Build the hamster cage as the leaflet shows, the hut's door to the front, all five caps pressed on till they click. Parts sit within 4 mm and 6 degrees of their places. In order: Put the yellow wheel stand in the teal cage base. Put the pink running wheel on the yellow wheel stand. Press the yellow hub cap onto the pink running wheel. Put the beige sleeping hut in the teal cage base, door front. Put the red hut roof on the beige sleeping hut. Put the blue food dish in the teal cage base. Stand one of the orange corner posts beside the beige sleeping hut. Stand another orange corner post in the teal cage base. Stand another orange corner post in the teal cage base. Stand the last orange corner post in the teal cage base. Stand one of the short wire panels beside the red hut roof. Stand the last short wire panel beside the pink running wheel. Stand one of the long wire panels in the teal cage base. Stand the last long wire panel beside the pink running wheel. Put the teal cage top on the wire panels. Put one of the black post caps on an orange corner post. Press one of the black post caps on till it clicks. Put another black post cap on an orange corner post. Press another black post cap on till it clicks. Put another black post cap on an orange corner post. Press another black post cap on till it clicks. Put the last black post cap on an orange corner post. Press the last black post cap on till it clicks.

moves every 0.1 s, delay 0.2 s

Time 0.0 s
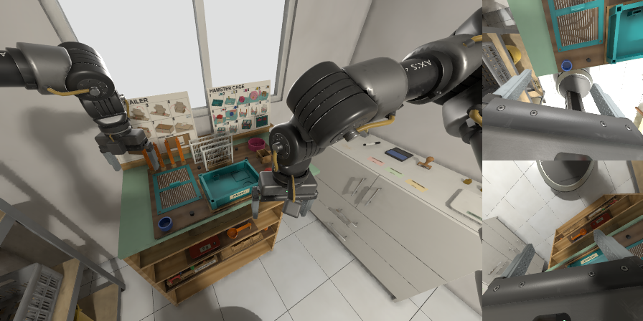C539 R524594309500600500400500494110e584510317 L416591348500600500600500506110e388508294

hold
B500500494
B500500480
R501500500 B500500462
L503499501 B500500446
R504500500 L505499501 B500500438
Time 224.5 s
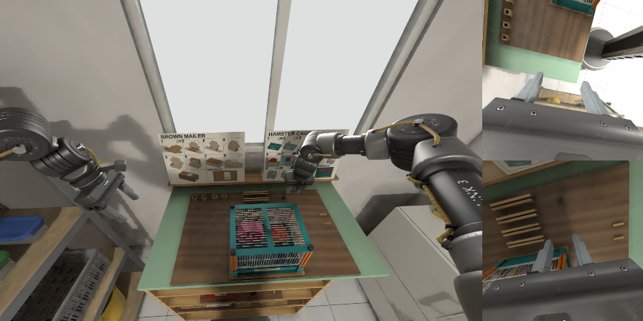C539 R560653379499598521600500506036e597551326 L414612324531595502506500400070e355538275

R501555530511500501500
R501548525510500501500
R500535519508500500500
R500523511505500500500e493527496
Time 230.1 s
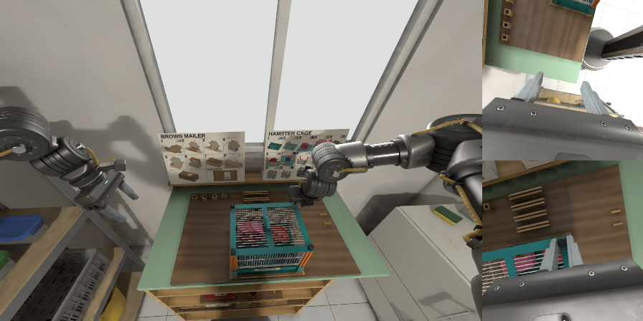C539 R555639354498591541600500506017e611548320 L414611324531595502506500400070e355538275

R500503500
R500503500
R500503500
hold
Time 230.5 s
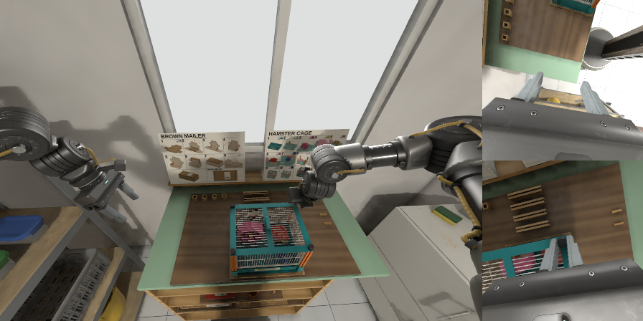C539 R555640354498591541600499506017e610549320 L414611324531595502506500400070e355538275

hold
hold
R500501500
R500503500500500500510
R500503500500500500508
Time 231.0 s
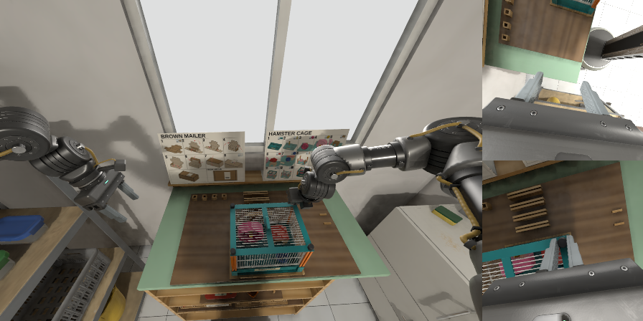C539 R555641355498591541600499506017e610549320 L414611324531595502506500400070e355538275

hold
hold
R500498500
R500493500
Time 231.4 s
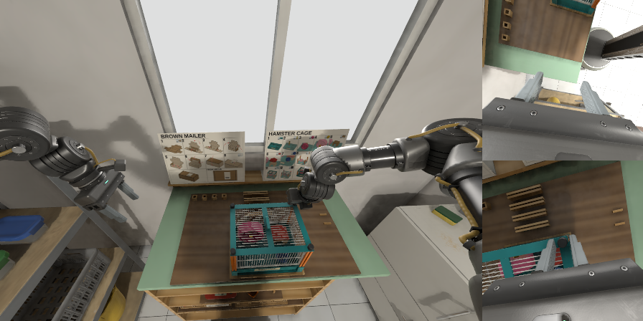C539 R555642355498591541600499506027e610550320 L414611324531595502506500400070e355538275

R500488500
R500487500
R500490500
R500495503
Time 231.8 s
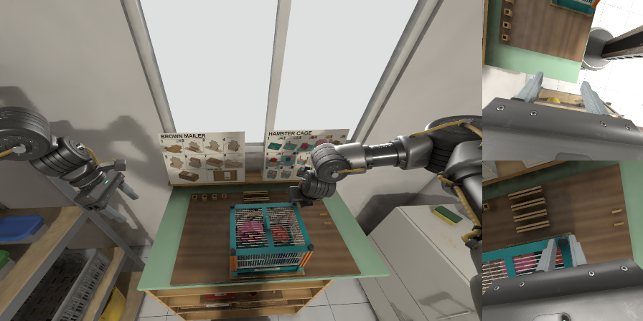C539 R555639355498591541600500506025e610548320 L414611324531595502506500400070e355538275

R500499507
hold
R500501503
hold
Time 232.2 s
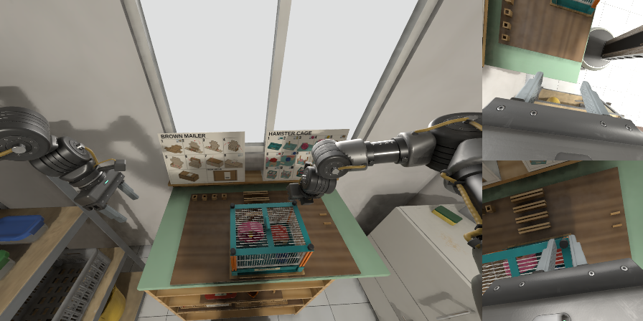C539 R555637356498591541600500506025e611547320 L414611324531595502506500400070e355538275

R500500500500500500475
hold
hold
hold
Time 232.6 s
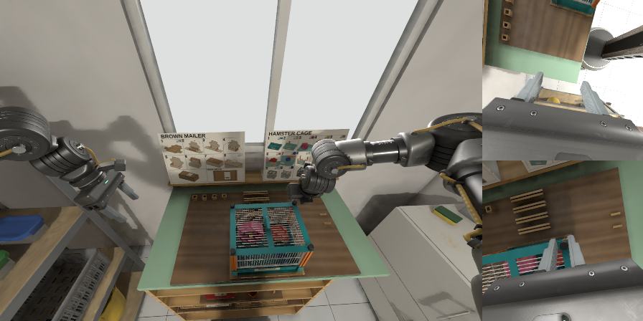C539 R555637357498591541600500506014e610547320 L414611324531595502506500400070e355538275

hold
R500504499
R500507499
R501509499
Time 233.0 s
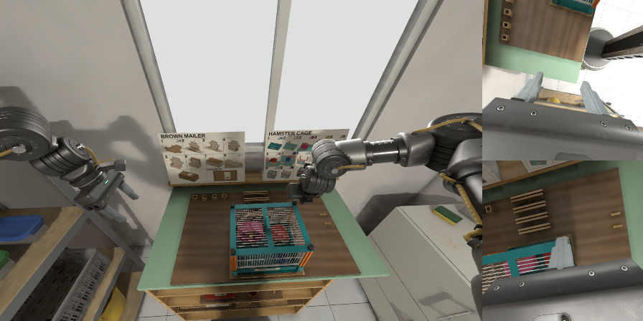C539 R555638357498591541600500506000e610547320 L414611324531595502506500400070e355538275

R501508500
R501510500
R501512500
R501512501
